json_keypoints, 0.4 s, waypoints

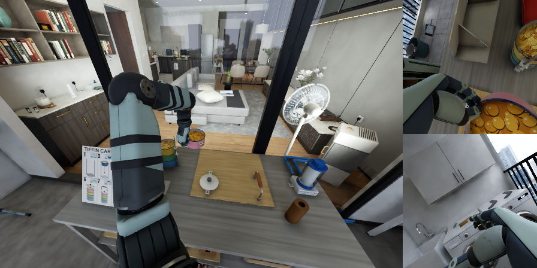R 302 -589 339, 98 20 -7, 21 -97 9, 81, tips 13 -10 103, 18 89 104, 3 90 105, -11 90 102. L 346 568 281, 53 18 -83, 78 27 56, 2, tips 11 -31 104, 20 -45 105, 6 -46 105, -9 -36 46. Base. Head 56 34. Camera 102 72 699, 46 69 -56, 83 -56 0
{"right": {"points": [184.8, -612.8, 346.6, 291.7, -539.7, 334.1, 312.5, -637.7, 343.5], "thumb": [12.5, -10.4, 103.3], "index": [17.8, 89.0, 104.3], "middle": [3.3, 89.6, 105.3], "ring": [-10.6, 89.9, 102.2]}, "left": {"points": [281.8, 546.5, 379.9, 354.2, 570.5, 286.6, 337.2, 564.7, 274.4], "thumb": [11.3, -31.0, 103.8], "index": [19.8, -44.6, 104.6], "middle": [6.0, -46.2, 104.5], "ring": [-8.6, -36.5, 46.5]}, "base": [0.0, 0.0, 0.000], "head": [0.981, 0.597]}

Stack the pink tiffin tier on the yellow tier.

{"right": {"points": [183.9, -611.7, 347.5, 290.8, -538.6, 334.9, 311.6, -636.6, 344.6]}, "left": {"points": [220.6, 645.0, 452.9, 272.1, 700.6, 359.3, 260.9, 688.4, 348.0], "thumb": [12.0, -40.0, 100.9], "index": [19.2, -41.8, 103.6], "middle": [5.0, -38.2, 100.5], "ring": [-8.6, -36.0, 46.9]}, "base": [-0.1, 0.0, 0.000]}
